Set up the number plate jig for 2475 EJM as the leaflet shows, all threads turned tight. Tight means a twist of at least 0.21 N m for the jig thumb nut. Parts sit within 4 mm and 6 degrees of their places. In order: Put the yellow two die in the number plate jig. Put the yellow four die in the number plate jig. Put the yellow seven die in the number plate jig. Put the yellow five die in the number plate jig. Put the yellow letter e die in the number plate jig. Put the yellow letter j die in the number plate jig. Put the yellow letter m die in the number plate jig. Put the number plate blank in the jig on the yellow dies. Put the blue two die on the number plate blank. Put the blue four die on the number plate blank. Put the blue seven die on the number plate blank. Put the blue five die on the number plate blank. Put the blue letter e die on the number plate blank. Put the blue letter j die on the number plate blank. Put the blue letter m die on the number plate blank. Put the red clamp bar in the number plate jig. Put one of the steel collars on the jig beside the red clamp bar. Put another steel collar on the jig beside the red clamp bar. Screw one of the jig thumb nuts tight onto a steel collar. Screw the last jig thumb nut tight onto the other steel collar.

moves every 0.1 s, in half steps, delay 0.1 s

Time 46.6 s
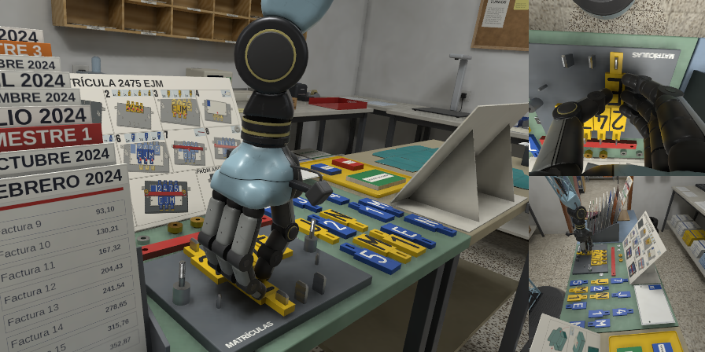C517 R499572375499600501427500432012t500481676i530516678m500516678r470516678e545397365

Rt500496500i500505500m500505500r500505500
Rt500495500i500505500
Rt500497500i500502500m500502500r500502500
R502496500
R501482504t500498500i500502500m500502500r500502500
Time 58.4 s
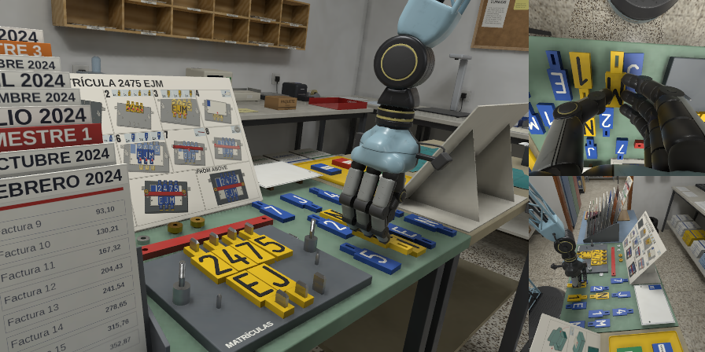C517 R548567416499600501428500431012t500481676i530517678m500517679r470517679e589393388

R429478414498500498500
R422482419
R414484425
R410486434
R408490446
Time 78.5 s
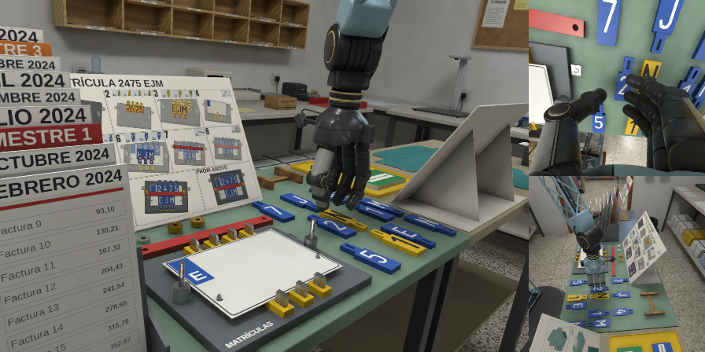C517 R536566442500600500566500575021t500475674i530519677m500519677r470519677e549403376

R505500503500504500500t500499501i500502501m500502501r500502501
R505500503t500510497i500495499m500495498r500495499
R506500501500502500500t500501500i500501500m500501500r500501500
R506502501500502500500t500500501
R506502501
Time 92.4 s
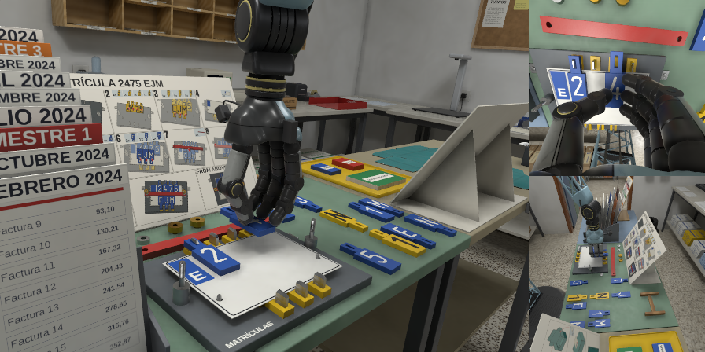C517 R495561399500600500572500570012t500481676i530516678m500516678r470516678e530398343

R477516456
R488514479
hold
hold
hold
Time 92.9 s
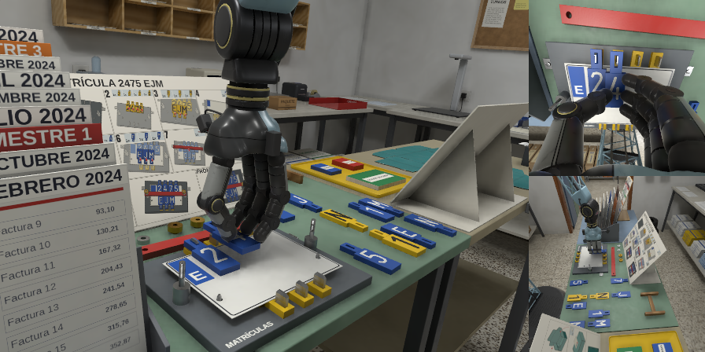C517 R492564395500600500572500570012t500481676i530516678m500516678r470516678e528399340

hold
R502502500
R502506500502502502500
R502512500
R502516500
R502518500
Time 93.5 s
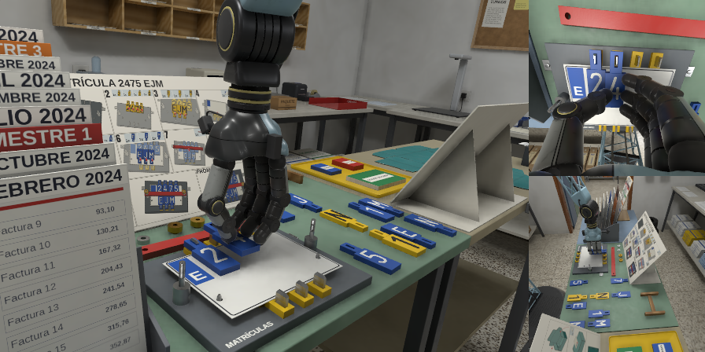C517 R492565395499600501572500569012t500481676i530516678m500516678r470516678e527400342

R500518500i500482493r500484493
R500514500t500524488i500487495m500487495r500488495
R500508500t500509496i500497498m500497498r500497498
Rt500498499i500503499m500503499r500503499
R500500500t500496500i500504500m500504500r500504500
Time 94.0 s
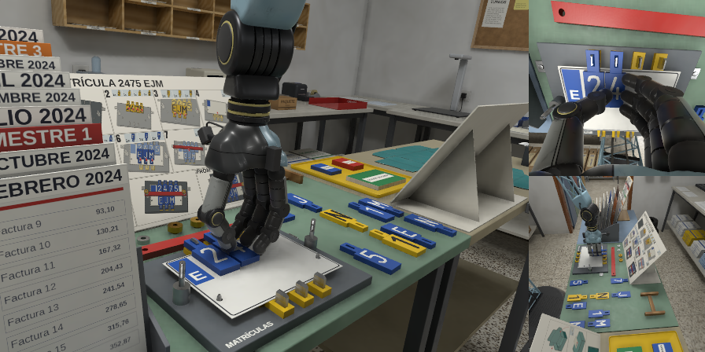C517 R492569395499600501572500569012t500481676i530517678m500517678r470517678e526402343

Rt500495500i500504500m500504500r500504500
hold
Rt500498500i500501500m500501500r500501500
hold
R502498500t500498500i500502500m500502500r500502500
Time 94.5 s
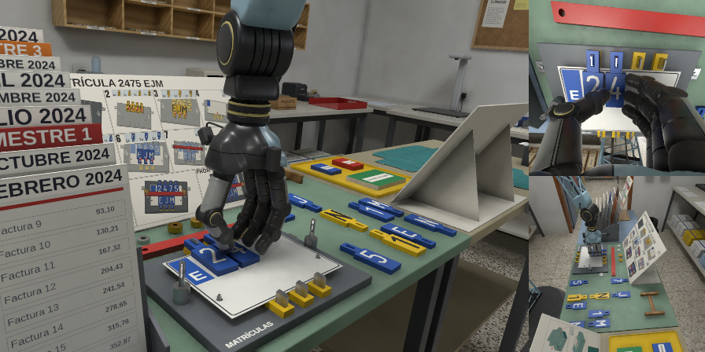C517 R492569395499600501573500569020t500477675i530521678m500521678r470521678e526402343

R503488507t500497500
R506476520
R513476544t500499500
R521482570
R527488590
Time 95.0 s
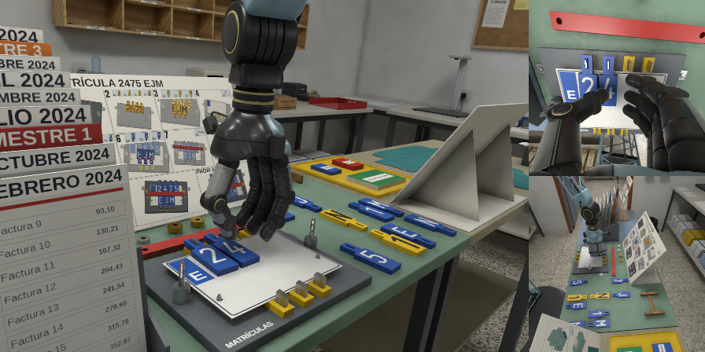C517 R495565403499600501573500569024t500475676i530523678m500523678r470523678e529401346

R529492599
R528494601
R528496603500500498500
R528496603
R528498603500498500500
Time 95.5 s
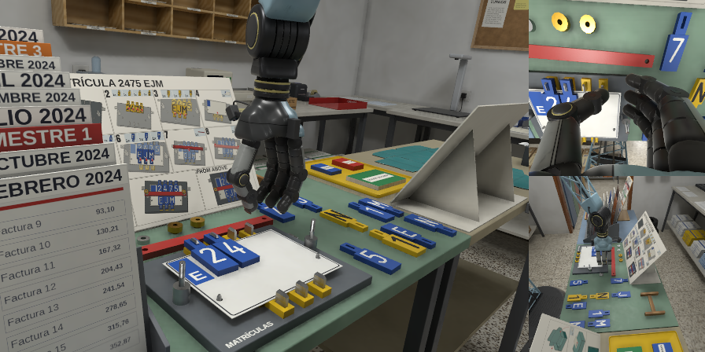C517 R502563429500600500572500569024t500475676i530523678m500523678r470523678e532406361

R529500605
R530506601500500500500
R526514592
R523522579
R516528555
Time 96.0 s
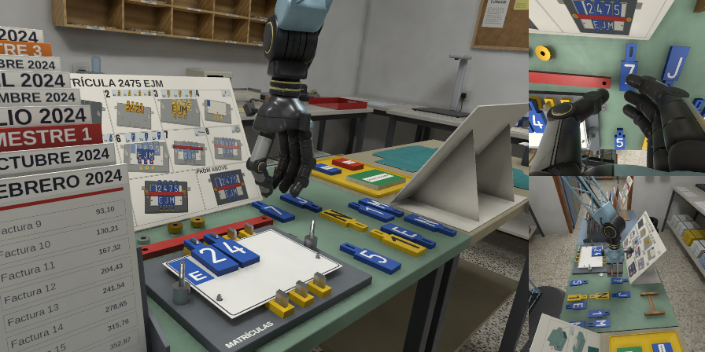C517 R510566456500600500572500569024t500475676i530523678m500523678r470523678e536415376

R508530527
R501522506
hold
hold
hold
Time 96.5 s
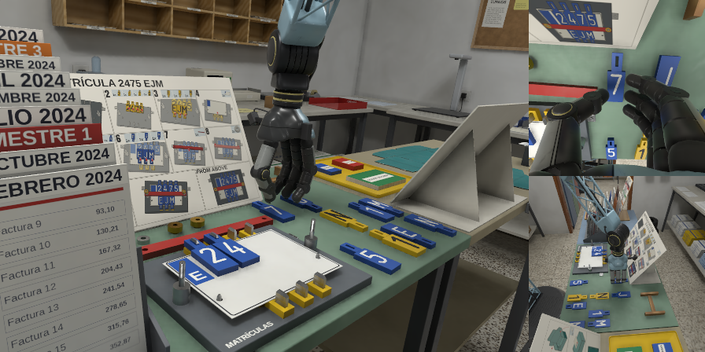C517 R510570457500600500572500569024t500475676i530523678m500523678r470523678e536419380

R503510497
R507520495
R507526495
R504526499
R500522500
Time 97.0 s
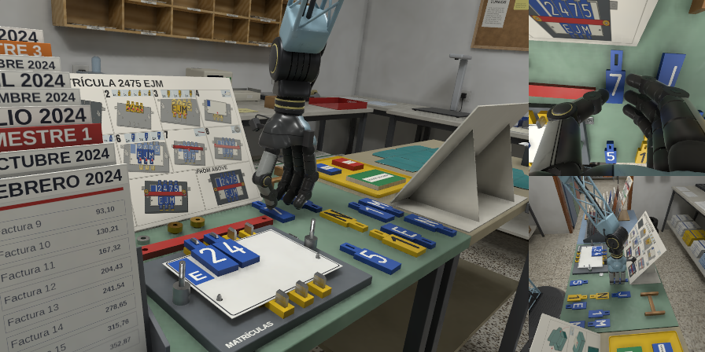C517 R511575457500600500572500569024t500475676i530523678m500523678r470523678e535421381

R500516502t500501500i500498500m500498500r500499500
R500508500t500504500i500495500m500495500r500495500
R500506498
Rt500504500i500495500m500495500r500495500
R500504500t500504500i500500499m500495500r500495500
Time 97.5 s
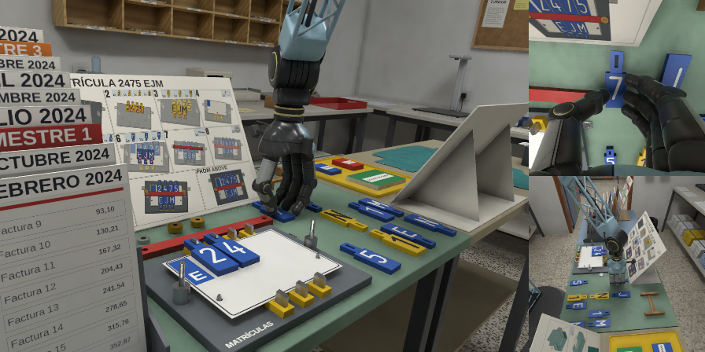C517 R511577457500600500572500569019t500477676i530519678m500519678r470519678e535423382

Rt500505500i500501500m500494500r500495500
Rm500494500r500495500
Rt500504500m500494499r500495500
Rt500499500m500493499r500494500
R498504498m500497499r500499499
R499488496t500512495i500494498m500493497r500493497
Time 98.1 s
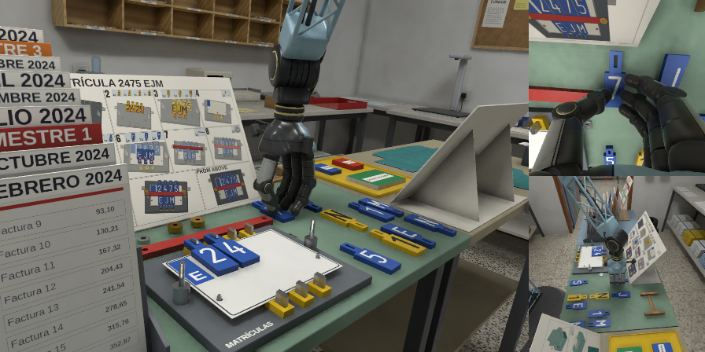C517 R511576457500600500572500569012t500478676i530520678m500514679r470514679e535423382

R498470491t500525489i500488495m500487494r500488494
R495448470t500533483i500483493m500482492r500483492
R488440444i500488495e498444446
R482450416i500494498e493442433
R478466399e490446428
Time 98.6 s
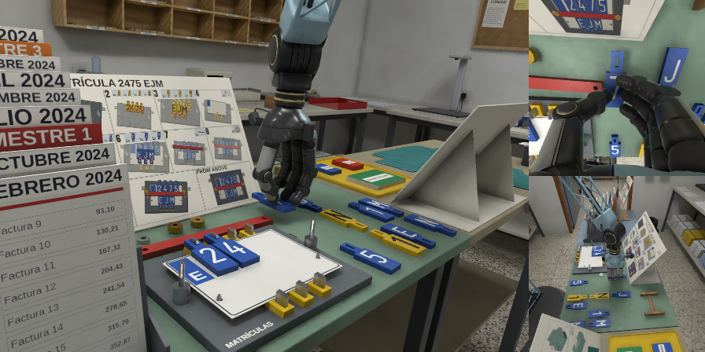C517 R509566449500600501572500569012t500482675i530504672m500517680r470517679e535412372

R478478390r500479491e489452430
R478484390e489458430
R476488388
R476492390
R479494395
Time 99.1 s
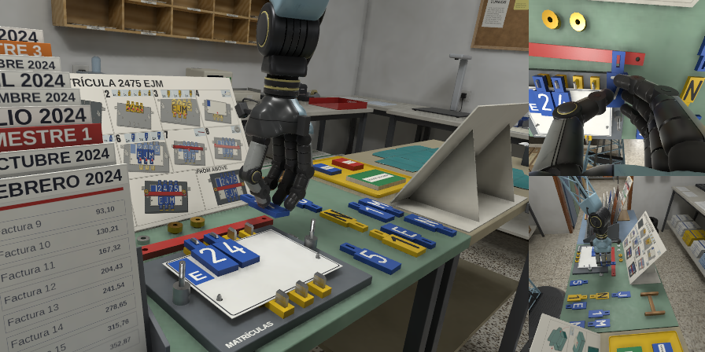C517 R503562421500600501572500569012t500483675i530503672m500518680r470518680e533401354

R481500405
R485508429
R490516453
R495514476
hold
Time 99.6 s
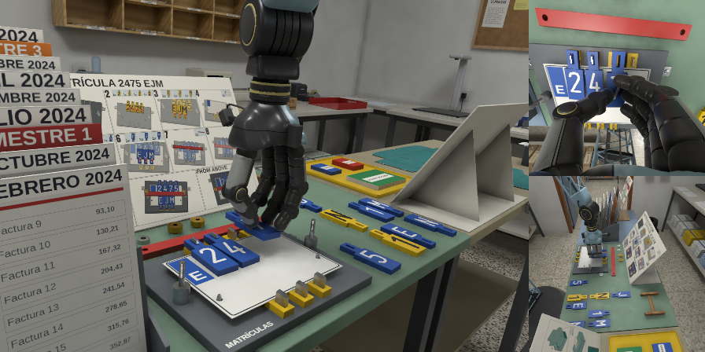C517 R499563402500600500572500569012t500483675i530503672m500518680r470518680e531398345

hold
hold
R500500500500498500500
R498502498
R498506498500498500500
R500508498
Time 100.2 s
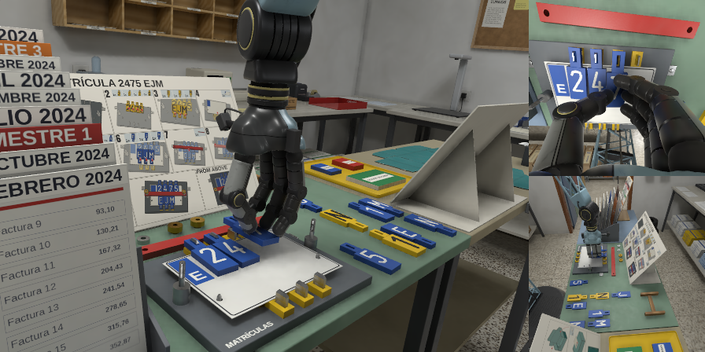C517 R499564401500600500571500570012t500483675i530503672m500518680r470518680e530399345

R502510500
R502510500
R500514500
R500518500t500528485m500479491r500479491
R500514500t500521490i500504502m500484492r500484493
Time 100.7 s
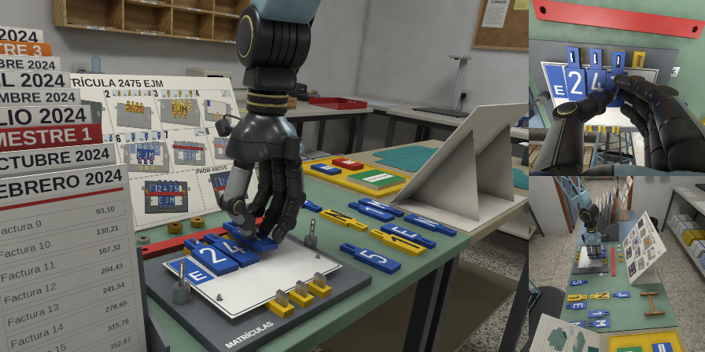C517 R499568401500600500571500570012t500483675i530503672m500518680r470518680e529401347

R500508500t500506497i500512504m500494496r500494496
Rt500496501i500516506m500501498r500501498
Rt500494501i500513504m500502498r500502498
Rt500494501m500503499r500503499
Ri500503501m500502500r500502501
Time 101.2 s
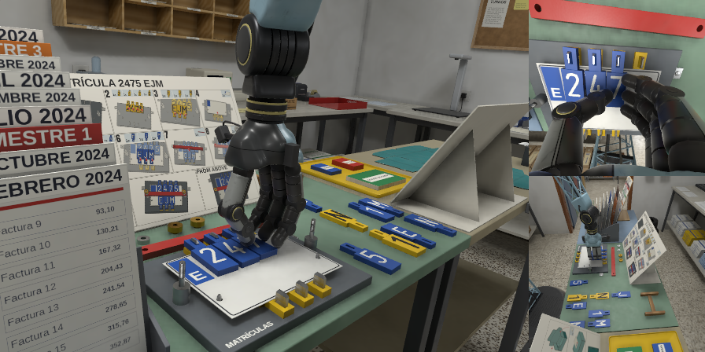C517 R499569401500600500571500570017t500479675i530519678m500520678r470520677e529402347

R502498500i500503501m500502501r500502501
R502482500t500498500m500502500r500502500
R508462502i500502500r500502500
R533448508m500501500
R564446515500498500500
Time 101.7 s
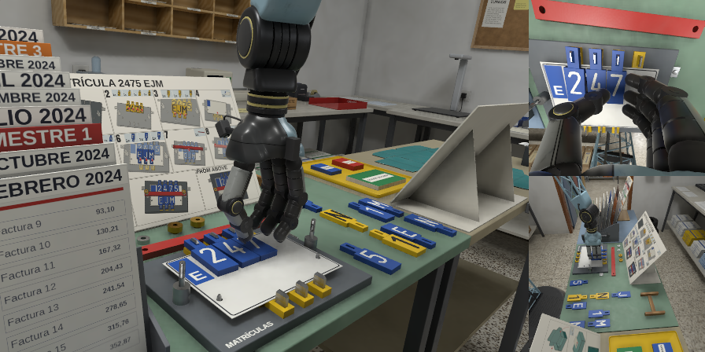C517 R500564401500600500571500570023t500476676i530522678m500522678r470522678e532397345

R592460521
R607476524500496500500
R613492526
R615498528498496500500
R613506526
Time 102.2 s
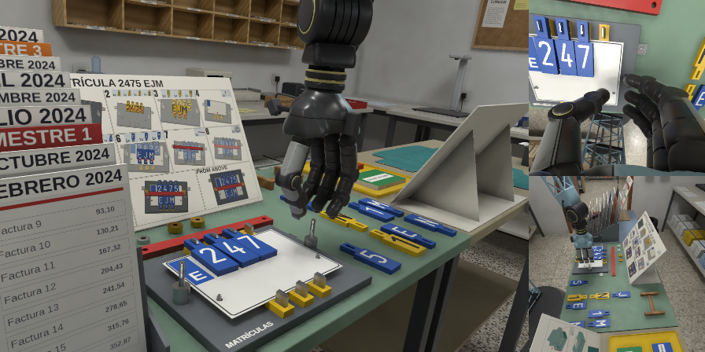C517 R528557408499600501569500572023t500476676i530522678m500523678r470522678e548388353

R611516525
R599534523500498498500
R584546519
R551552512500498500500
R523546505
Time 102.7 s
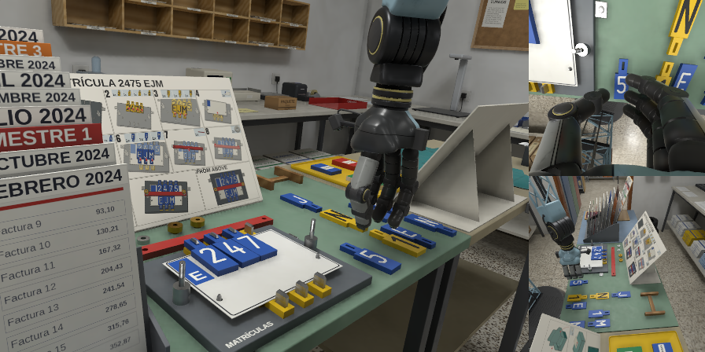C517 R550564413500600500568500573023t500476676i530522678m500523678r470523678e559390368

R506528501
hold
R500500500
hold
R500502500
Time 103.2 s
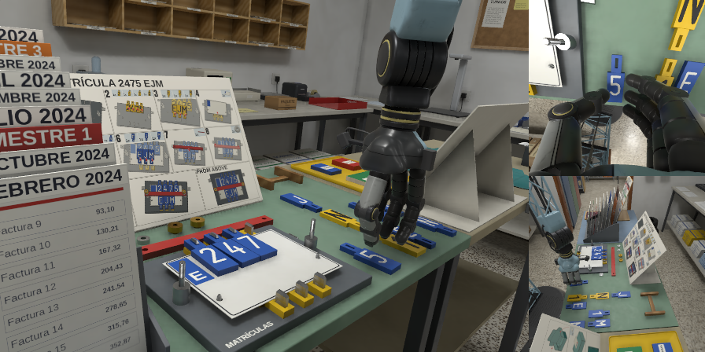C517 R552569413500600500568500574023t500476676i530522678m500523678r470523678e559392371

R500510498
R502520498
R502528498
R500526500
R498520500
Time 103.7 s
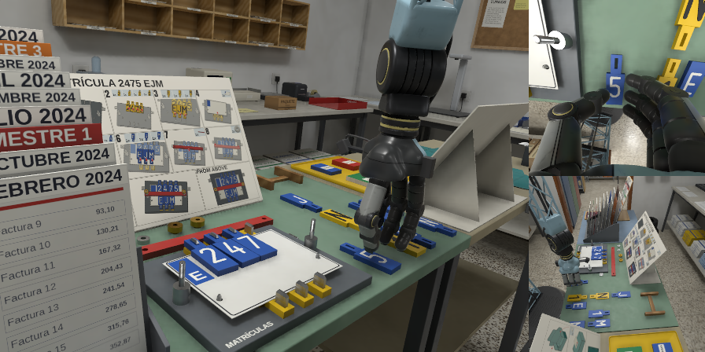C517 R552574413500600500568500574023t500476676i530522678m500523678r470523678e558396375

R500516500t500501500i500498500m500498500r500498500
R500510500t500504500i500495500m500495500r500495500
R500506500i500495500m500495500
Rt500504500i500495500m500495500r500495500
Rt500504500i500495500m500495500r500495500
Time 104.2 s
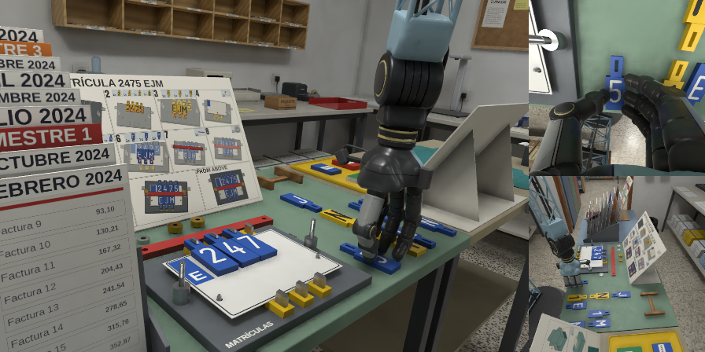C517 R552577413500600500568500573016t500479676i530518678m500518678r470518678e558398377

Rt500504500i500495500m500495500r500495500
Rt500501500i500495500m500495500r500495500
R500502500t500505498i500497499m500497499r500497499
Rt500517493i500491496m500491496r500491496
R500500500t500528486i500485493m500486493r500486493
R500486500t500532483i500483492m500483492r500483492
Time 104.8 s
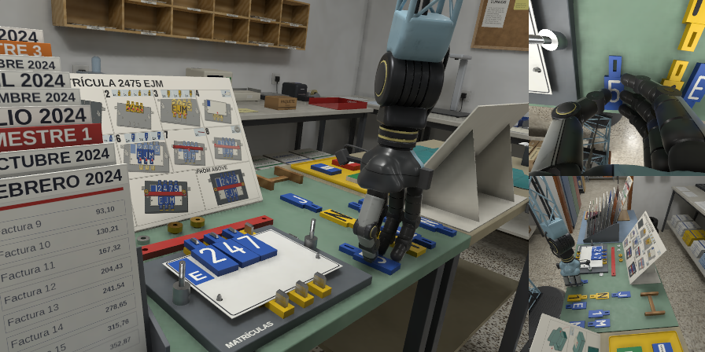C517 R552576413500600500568500574012t500479676i530515678m500515678r470515678e558398377

R498466500
R494442499
R486426499
R464420498500502500500
R444422495
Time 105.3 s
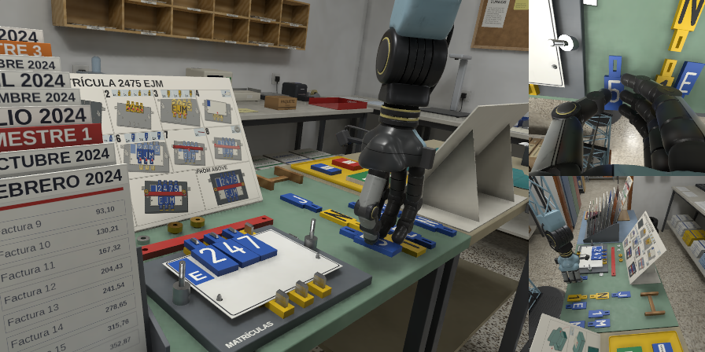C517 R549564413499600501568500573012t500479676i530515678m500515678r470515678e558388365

R421440494500502498500
R407458495498504498500
R399478493
R397492493500504500500
R397504493
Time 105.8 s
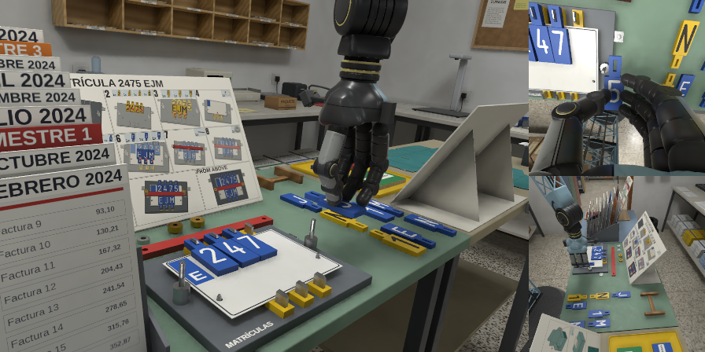C517 R528552412500600500570500571012t500479676i530515678m500515678r470515678e548387351

R399514493500504500500
R413532495
R433546495500502500500
R464550496
R486542499
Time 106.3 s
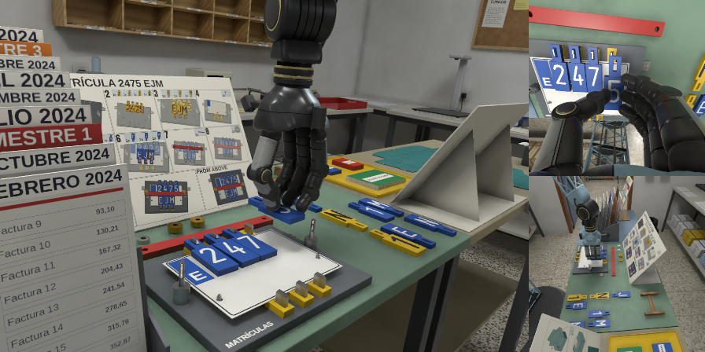C517 R505560410501600500572499570012t500479676i530515678m500515678r470515678e534397349

R500524502
hold
hold
hold
R502504500502502502500
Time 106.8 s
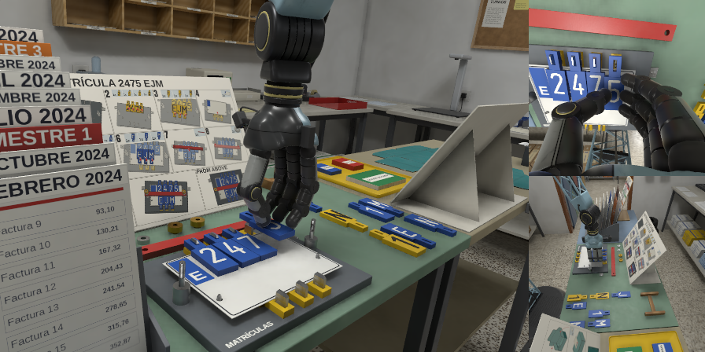C517 R505563410500600500572500570012t500479676i530515678m500515678r470515678e533399351

R502510500502504502500
R502514498
R502516498
R500518500
R500518500r500484493
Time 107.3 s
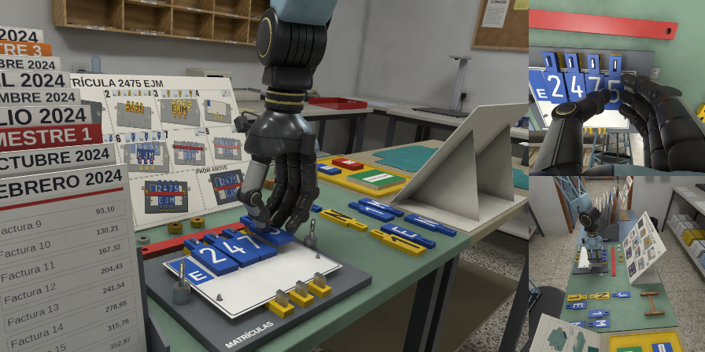C517 R505566410499600501573500568012t500479676i530514678m500515678r470515678e533401353

R500514500t500525489i500489495m500489495r500489495
R502508500t500510496i500498498m500498498r500498498
Rt500499499i500505499m500505499r500505499
Rt500498500i500506500m500506500r500506500
R500500500t500497500i500506501m500506501r500506501
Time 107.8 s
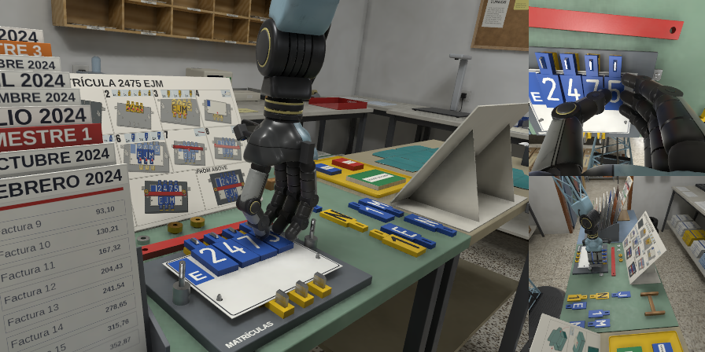C517 R505569410499600501573500568013t500480676i530517677m500517677r470517677e532402354

Ri500503500m500503500r500503500
Ri500501500m500501500r500501500
Rr500499500
hold
R503494505500498500500t500497500i500502500m500502500r500501500
R505482513500492500500r500502500
